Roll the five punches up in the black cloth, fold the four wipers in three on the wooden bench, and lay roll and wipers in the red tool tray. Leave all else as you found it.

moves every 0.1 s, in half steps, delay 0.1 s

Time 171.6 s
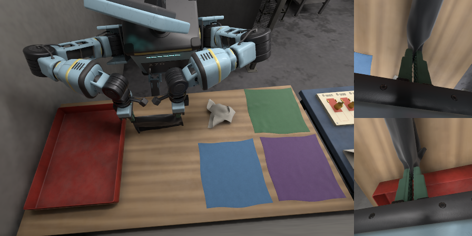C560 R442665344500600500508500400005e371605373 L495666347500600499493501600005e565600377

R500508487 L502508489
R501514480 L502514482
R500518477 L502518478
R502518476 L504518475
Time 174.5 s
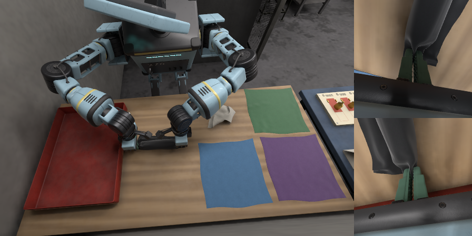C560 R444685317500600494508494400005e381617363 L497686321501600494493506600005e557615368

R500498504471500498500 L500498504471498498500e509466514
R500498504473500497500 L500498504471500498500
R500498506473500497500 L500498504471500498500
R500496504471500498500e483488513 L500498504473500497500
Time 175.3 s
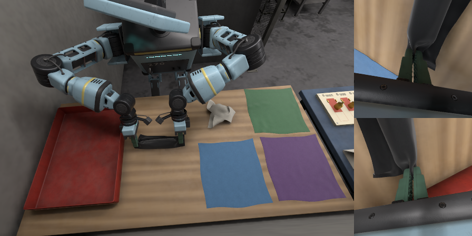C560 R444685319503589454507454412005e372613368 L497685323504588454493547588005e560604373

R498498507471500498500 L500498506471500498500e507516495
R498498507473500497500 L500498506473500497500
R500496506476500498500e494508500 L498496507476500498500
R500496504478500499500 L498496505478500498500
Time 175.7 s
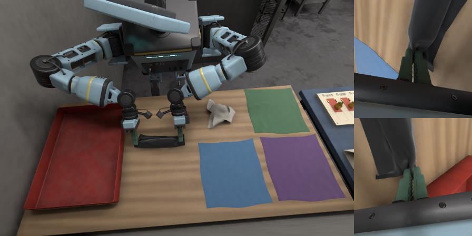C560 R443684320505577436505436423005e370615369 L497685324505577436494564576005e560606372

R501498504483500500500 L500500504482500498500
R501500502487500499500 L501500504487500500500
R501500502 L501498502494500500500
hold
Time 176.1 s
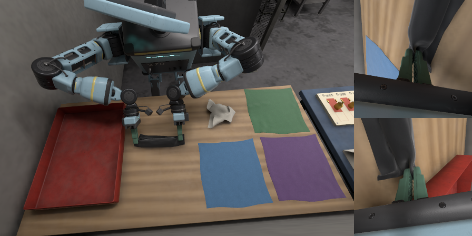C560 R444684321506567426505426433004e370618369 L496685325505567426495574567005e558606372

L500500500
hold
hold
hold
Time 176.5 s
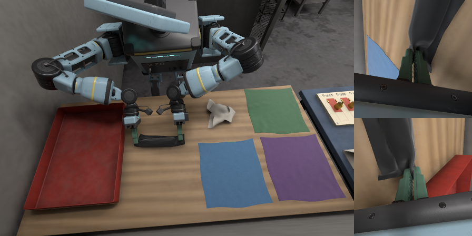C560 R443684321506567426505426433004e370618369 L496684325506567426495575566005e558606372

R500500504 L501500504
R499500509 L501500508
R499500513 L500500513
R497500516e499494503 L499500513
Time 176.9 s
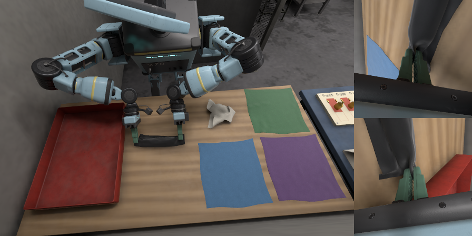C560 R443684322506567426505426433004e369618369 L496685326506567426495574567005e558606372

R498500518 L499500515
R499500515 L499500515
R499500513 L498500511
R499500509 L498500507
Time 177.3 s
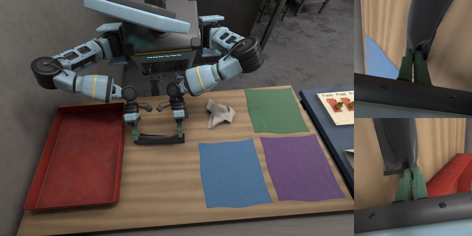C560 R443684326506567426505426433005e369617369 L496685329506567426495575566005e558606372

L500500504
hold
hold
hold
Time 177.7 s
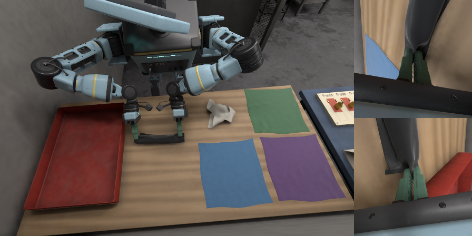C560 R443684327506567426505426433005e369617369 L496685330506567426495574567005e558606372

R500500500500500500513 L500500500500500500513
hold
hold
hold
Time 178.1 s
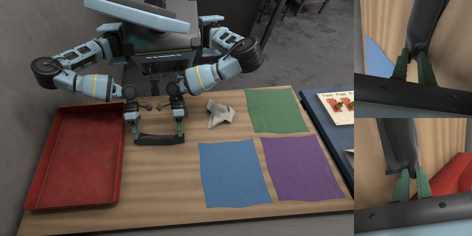C560 R443684327506567426505426433017e369617369 L496685330506567426495574567018e558606372

hold
hold
R496492508507500502500 L502490510506500500500
R494482517513500501500 L507480519515500501500
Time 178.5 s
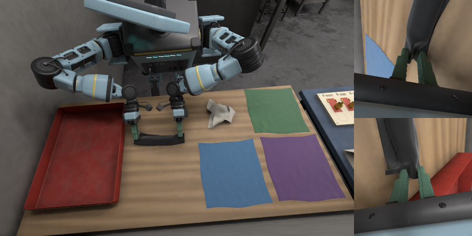C560 R443684327506567426505426433018e369617369 L496685330506567426495574567018e558606372

R494474524520500501500 L513472525523500500500
R494472524527498503500 L517470528530502500500
R492470520529498504500 L520468527532502501500e547486523
R494472519530496506500 L525470521532504501500e550502520
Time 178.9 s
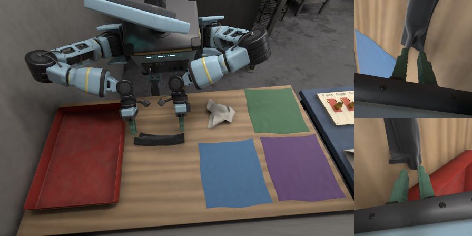C560 R441678332505579439507438421018e366612373 L499678336505580440495560580018e564601376

R495474517530496506500e493494509 L528472517532504499500e547504519
R495474515529496504500 L528472517532504499500e539498520
R493474515529496504500 L526468518532506501500
R495470517527496505500 L527468520532506501500
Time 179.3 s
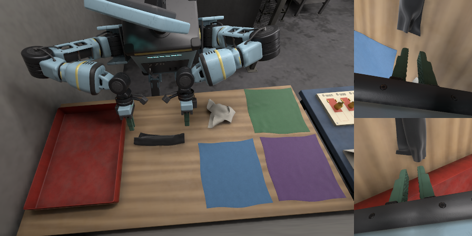C560 R440672335504591458512458410018e365609375 L505672340503592461498539592018e574601380

R496472518527496505500 L534468524530506500500
R494470519527494505500e503502497 L542468527530506500500
R496468525529492504500e502510493 L549468529526508501500
R496468529527492505500 L555470529522508501500e546524521
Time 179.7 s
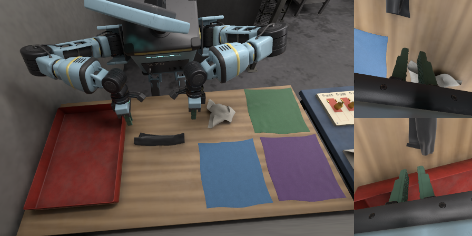C560 R439665340502598478517478404018e365607376 L513664345501599483503517598018e581601385

R497468531525492504500 L553474527519508499500
R498470530520492503500 L547480523517506500500
R498476524516494503500 L534482517513504500500
R497484516513496501500 L524488513508504499500
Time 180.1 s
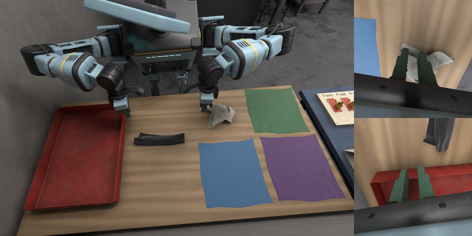C560 R439658347500600495523495403018e366606375 L524659351500600496508504600018e591605390

R499492509 L514494508506502500500
R501498502
hold
hold
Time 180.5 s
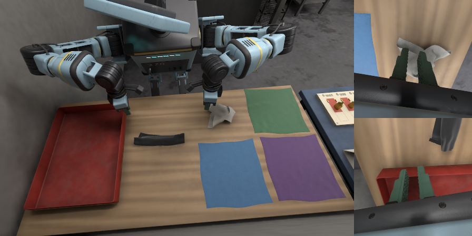C560 R439657348500600500525500403018e367606375 L526657352500600500510500600018e593605392

hold
hold
hold
B500503500
B500508500
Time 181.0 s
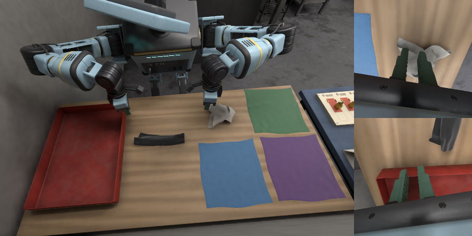C560 R439657348500600500525500403018e367606375 L526658352500600500509500600018e593605391

B500513500
B500517500
B500521499
B500525499
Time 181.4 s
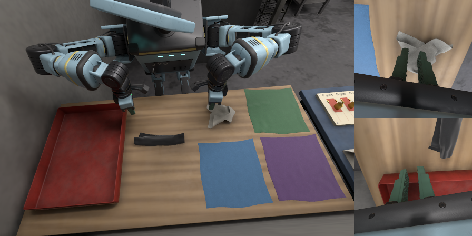C560 R445657349500600500525500403018e372606376 L532658353500600500509500600018e598605392

B500529499
B500531500
B500533500
B500535499
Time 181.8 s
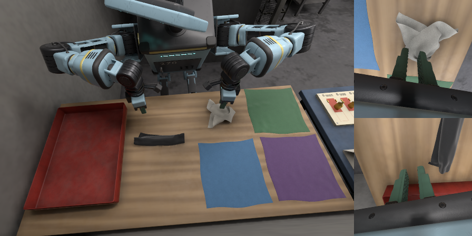C560 R457657350500600500524500403018e384606377 L545658354500600500510500600018e610605392

B500537499
B500537499
B500536499
B501535499
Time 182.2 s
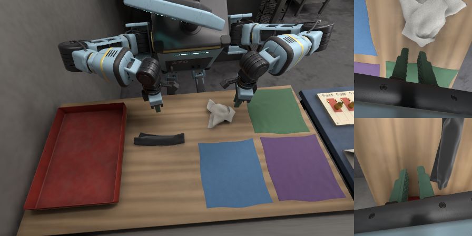C560 R473657351500600500524500403018e400606378 L561658355500600500510500600018e625605393

B501534499
B500533499
B500530499
B500526500
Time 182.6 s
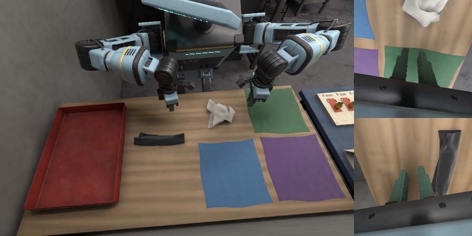C560 R488657352500600500524500403018e414606379 L575658355500600500510500599018e640605394

B500523500
B500519500
B500514499
B500510500
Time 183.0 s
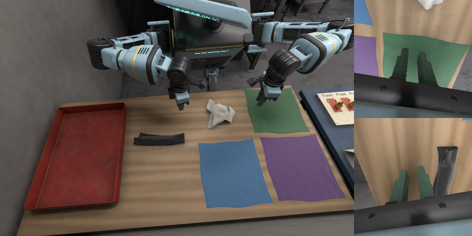C560 R497657353500600500524500403018e425606380 L585658356500600500510500599018e651605395

B500505500
hold
hold
hold
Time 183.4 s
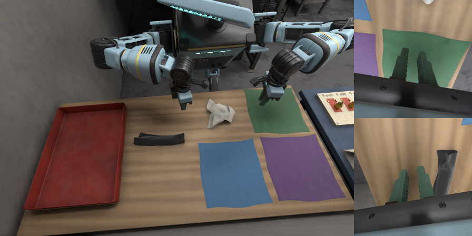C560 R499657353500600500524500403018e427606381 L586658356500600500510500599018e653605395

hold
R506502504500508500512
R511504507500518500500
R517504511500526500500
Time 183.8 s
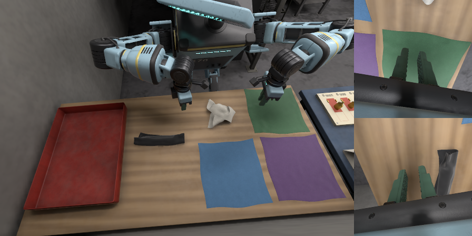C560 R500657353500600500519500402028e427606380 L586658356500600500510500599018e653605395

R520506514500532500500
R521508516500536500500
R523508515500536500500e512508487
R523506515500536500500
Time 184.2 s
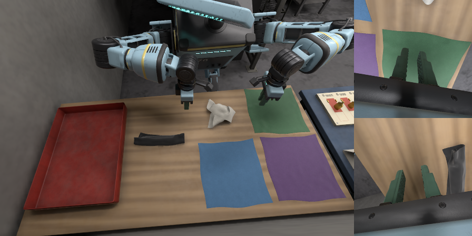C560 R504658356500600500495500400030e430604379 L586658356500600500510500599018e653605395

R522506513500534500500
R521506516500534500500
R521508516500536500500
R523508515500536500500
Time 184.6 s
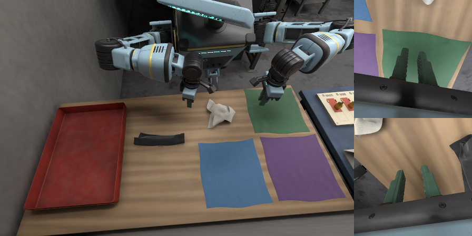C560 R509660360500600500468500405030e434604377 L586658356500600500510500599018e653605395

R522506513499536498500
R520506514499536498500
R521506516500534500500
R523506515500534500500
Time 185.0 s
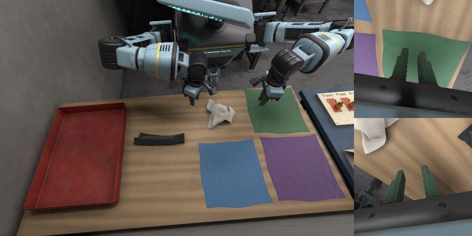C560 R513661363500600499444500417030e437602376 L586658356500600500510500599018e653605395

R523506515500536500500e519506487
R522508513502536499500
R522508513502536499500
R521508516500536500500
